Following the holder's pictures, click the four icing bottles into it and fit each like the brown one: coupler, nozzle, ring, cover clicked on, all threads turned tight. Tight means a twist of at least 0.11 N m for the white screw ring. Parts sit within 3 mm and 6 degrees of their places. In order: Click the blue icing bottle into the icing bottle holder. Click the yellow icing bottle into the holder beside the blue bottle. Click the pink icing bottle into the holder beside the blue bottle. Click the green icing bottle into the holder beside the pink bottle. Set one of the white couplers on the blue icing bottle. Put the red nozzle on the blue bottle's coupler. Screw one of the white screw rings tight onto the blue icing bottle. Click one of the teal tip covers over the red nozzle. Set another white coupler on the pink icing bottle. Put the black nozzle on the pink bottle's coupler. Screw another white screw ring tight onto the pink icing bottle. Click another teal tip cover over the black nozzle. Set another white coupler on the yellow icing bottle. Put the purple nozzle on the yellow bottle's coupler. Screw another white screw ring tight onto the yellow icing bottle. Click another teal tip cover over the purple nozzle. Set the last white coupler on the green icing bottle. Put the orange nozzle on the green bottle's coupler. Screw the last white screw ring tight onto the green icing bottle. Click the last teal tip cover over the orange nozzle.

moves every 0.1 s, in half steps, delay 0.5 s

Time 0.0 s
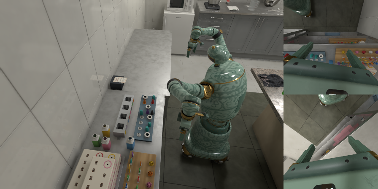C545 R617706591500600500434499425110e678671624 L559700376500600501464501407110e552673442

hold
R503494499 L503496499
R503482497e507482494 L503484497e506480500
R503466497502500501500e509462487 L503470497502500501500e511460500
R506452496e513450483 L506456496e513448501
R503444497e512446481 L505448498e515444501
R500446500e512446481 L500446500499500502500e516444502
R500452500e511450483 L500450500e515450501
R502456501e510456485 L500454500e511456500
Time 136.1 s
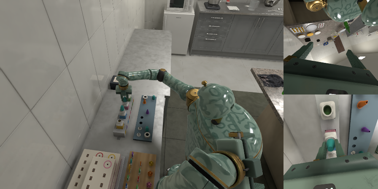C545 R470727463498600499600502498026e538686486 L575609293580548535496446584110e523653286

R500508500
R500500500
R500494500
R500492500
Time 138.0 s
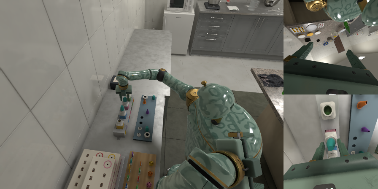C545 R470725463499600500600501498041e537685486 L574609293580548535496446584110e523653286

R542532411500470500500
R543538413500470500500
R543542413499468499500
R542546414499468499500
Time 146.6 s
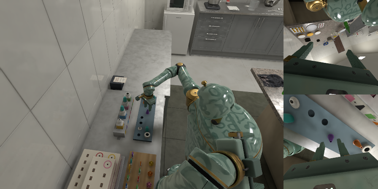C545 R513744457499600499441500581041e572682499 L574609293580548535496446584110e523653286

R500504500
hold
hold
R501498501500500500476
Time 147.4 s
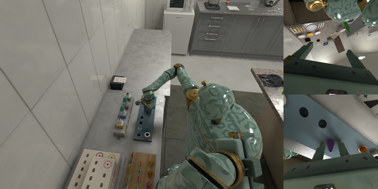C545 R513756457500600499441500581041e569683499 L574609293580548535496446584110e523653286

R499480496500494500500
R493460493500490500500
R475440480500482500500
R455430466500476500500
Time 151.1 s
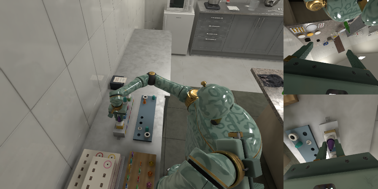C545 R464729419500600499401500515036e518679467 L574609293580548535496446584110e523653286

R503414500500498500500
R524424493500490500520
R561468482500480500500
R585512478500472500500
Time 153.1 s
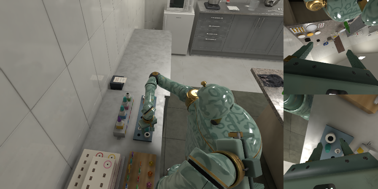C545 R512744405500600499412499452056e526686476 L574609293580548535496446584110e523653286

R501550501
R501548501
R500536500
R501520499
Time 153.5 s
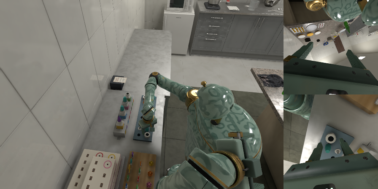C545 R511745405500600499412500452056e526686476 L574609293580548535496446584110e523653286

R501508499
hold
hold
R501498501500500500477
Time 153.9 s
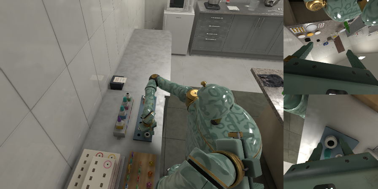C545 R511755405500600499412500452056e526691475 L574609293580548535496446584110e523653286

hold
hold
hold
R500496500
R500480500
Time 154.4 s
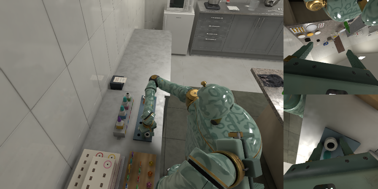C545 R511756405500600499412500452056e526692475 L574609293580548535496446584110e523653286

R500460500
R500432500500496500500
R493410501500490500500
R473410507500480500500
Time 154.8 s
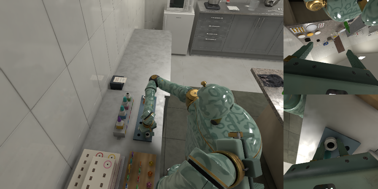C545 R511756405500600499412500452039e526692475 L574609293580548535496446584110e523653286

R452418514500470500500
R435428519500466500500
R426438522501466499500
R419446523501466501500
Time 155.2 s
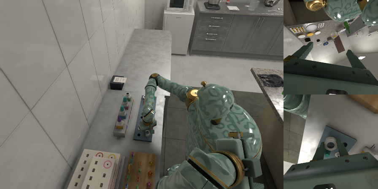C545 R511745405500600499414499450039e526685476 L574609293581548535496446584110e523653286

R416450523501464501500
R414458526501464501500
R411464526501464501500
R409474525500466503500
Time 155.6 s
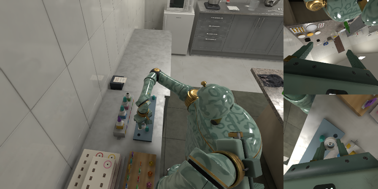C545 R500728409500600499427499432039e526675476 L574609293580548535496446584110e523653286

R414486523500466503500
R435502519501470501500
R459512512501474501500
R482510507
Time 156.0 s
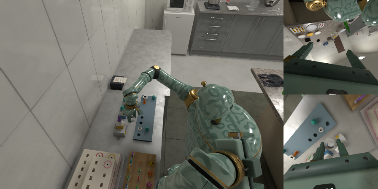C545 R482718414501600499447499415039e523669471 L574609293580548535496446584110e523653286

hold
hold
R501500499500498500500
hold
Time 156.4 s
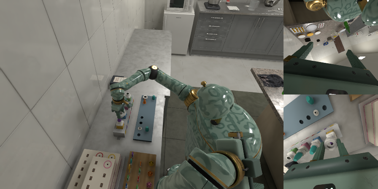C545 R466716418501600499468499405039e519667466 L574609293580548535496446584110e523653286

hold
hold
hold
hold
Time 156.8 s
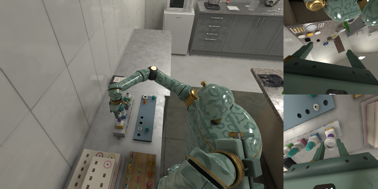C545 R464717419500600499472499404039e519667465 L574609293580548535496446584110e523653286

R503500500
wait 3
R503512500
R503528500
R503540500
R501544501
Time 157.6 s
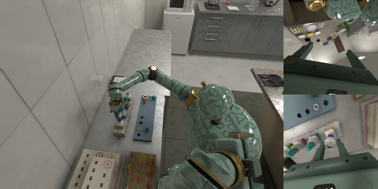C545 R464717419500600499473499404039e519667465 L574609293580548535496446584110e523653286

R500546500
R501542499
R501528499
R500514500
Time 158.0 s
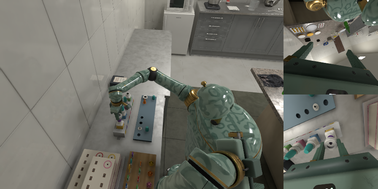C545 R464721419500600499473499404039e519669466 L574609293580548535496446584110e523653286

R501510501
hold
hold
hold
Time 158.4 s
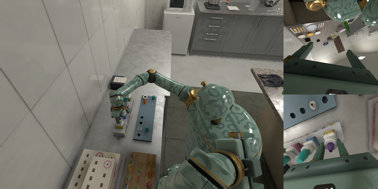C545 R464731418500600499473499404039e518674467 L574609293580548535496446584110e523653286

R501504499500534500500
R501506499500568500500
R503506500500590500500
R503508500500602500500
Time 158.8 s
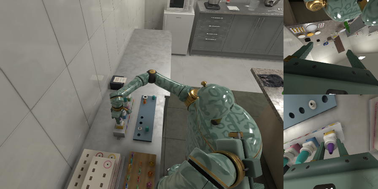C545 R465732419500600499473499404038e518674467 L574609293580548535496446584110e523653286

R501508501499608499500
R501510501499608499500
R501510501499608499500
R504510501500608500500e501528501
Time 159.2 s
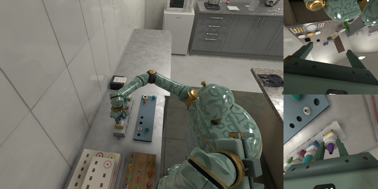C545 R465732418500600499436499423038e518676467 L574609293580548535496446584110e523653286

R504510501500606500500
R503510503499606499500
R503510503499608499500
R504510501500610497500
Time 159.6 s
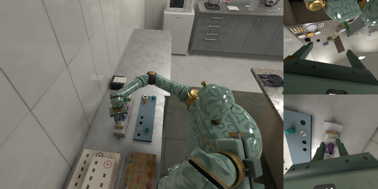C545 R464732418499600499400499492038e518678467 L575609293580548535496446584110e523653286

R504510501500608497500
R504510501499608499500
R504510501497608497500
R506510500499608496500
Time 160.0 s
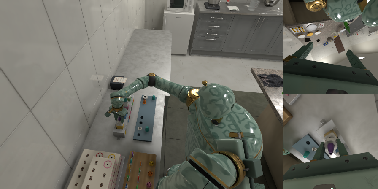C545 R464732419498600499418499557038e518682467 L575609293580548535496446584110e523653286

R506510500500608497500
R506510500499608499500
R504510499497608497500
R504510499499608496500
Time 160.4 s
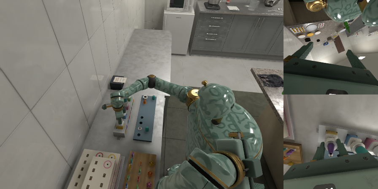C545 R464732419498600499494501600038e518686467 L574609293580548535496446584110e523653286

R506510497500606497500
R504510499499608499500e500510500
R504510499499608499500e500506500
R504510499497608497500e500504500
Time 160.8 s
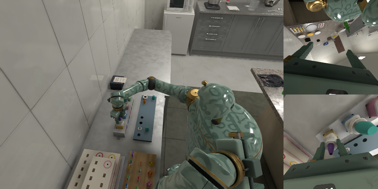C545 R464732419498600499559502580038e518689466 L574609293580548535496446584110e523653286

R503510497499606499500e500502500
R503510497499600499500e499506499
R503510497499574499500
R501510499497544497500
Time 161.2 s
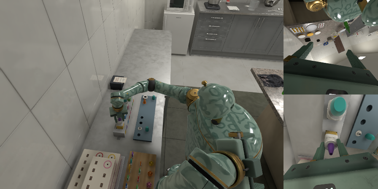C545 R464732419498600500600502504038e518692466 L575609293580548535496446584110e523653286

R501510499499522499500
hold
hold
hold
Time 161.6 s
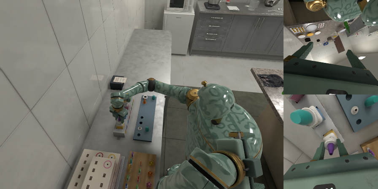C545 R464732419498600500580501440038e518692466 L575609293580548535496446584110e523653286

R503510497499498499513
R503510497499492499500
R501502499499458499500
R501496501500420500500
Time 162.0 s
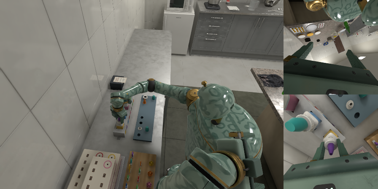C545 R464732419499600500574501432038e518693465 L575609293580548535496446584110e523653286

R501496501500400500500
R500496500500394500500
R500498500500394500500
R501498501500396500500
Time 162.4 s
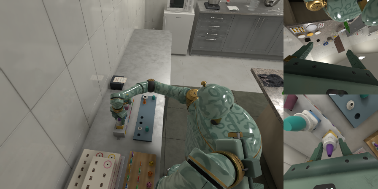C545 R465734419500600499582500443051e518693466 L574609293580548535496446584110e523653286

R501496501500394500500
R501496499500394500500
R501498499500394500500
R500498500500394500500
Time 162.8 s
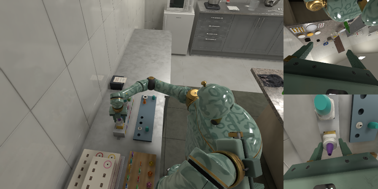C545 R465733419500600499599500516051e518688466 L574609293580548535496446584110e523653286

R500498500500394500500
R500498500500394500500
R501498501499394501500
R501498501499394501500
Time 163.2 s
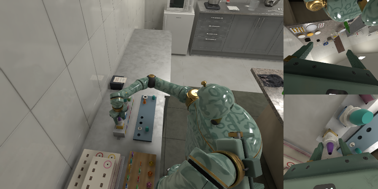C545 R465733419500600499566500575051e518685467 L574609293580548535496446584110e523653286

R503498500500394500500
R501496499500394500500
R500498500500394500500
R500498500500394500500
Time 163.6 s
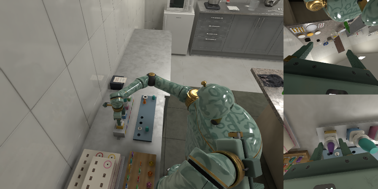C545 R465733419500600499482501598051e518680467 L574609293580548535496446584110e523653286

R500498500500400500500
R500498500500410500500
R503498500500438500500
R503498500500466500482
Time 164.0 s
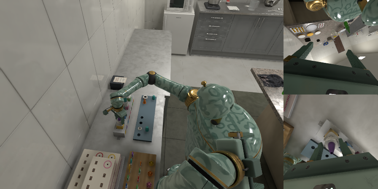C545 R465732419500600499417500556051e518677467 L574609293580548535496446584110e523653286

R500502500500486500500
R500504500500500500500
R504504499500532500500
R503506500500564500500
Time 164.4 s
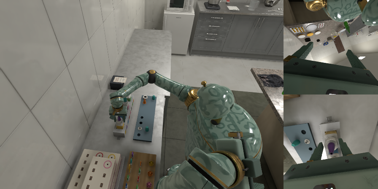C545 R465732419500600499400500500051e518675467 L574609293580548535496446584110e523653286

R503508500500586500500
R503508500500598500500
R503510500500604500500
R503510500500604500500
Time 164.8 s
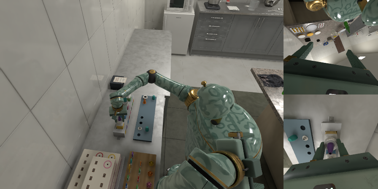C545 R465732419500600499400500499039e518675467 L574609293580548535496446584110e523653286

R503510500499606499500
R503510500499606499500
R503510500500606500500
R503510500500604500500
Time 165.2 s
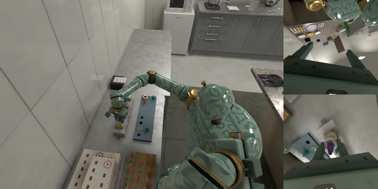C545 R464732419499600499422500562039e518677467 L574609293580548535496446584110e523653286

R503510500499604499500
R503510500499604499500
R503510500500606497500
R503510500500606497500
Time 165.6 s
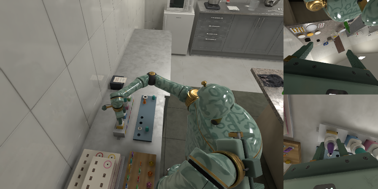C545 R464732419499600499487501599039e518680467 L574609293580548535496446584110e523653286

R504510499499606499500
R504510499499604499500
R503510500499604499500
R503510500499604499500
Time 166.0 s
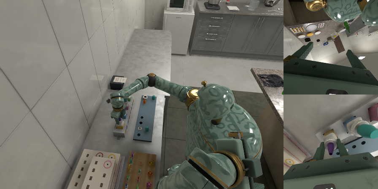C545 R464732419499600499559501581039e518683467 L574609293580548535496446584110e523653286

R504510499499604499500e500532494
R504510499499598499500
R504510499499574499500
R503510500499544499500
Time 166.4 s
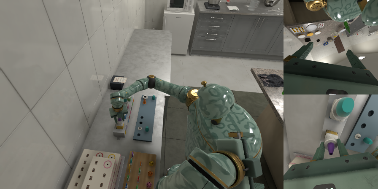C545 R464732419499600500598501517039e518687467 L574609293580548535496446584110e523653286

R503510500500522497500
hold
hold
R504510499499502499512
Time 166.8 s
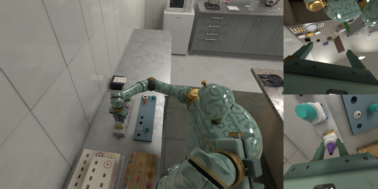C545 R464733419499600500588501453039e518691466 L574609293580548535496446584110e523653286

R504508499499494499500
R501504501500460500500
R501498501500424500500
R501496501500406500500
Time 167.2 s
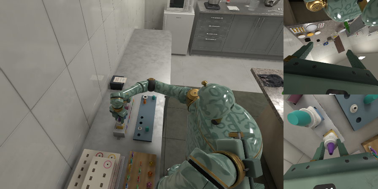C545 R464733419499600500584501445039e518692465 L574609293580548535496446584110e523653286

R501496501500400500500
R500498500500398500500
R501498499500398500500
R501498499500398500500
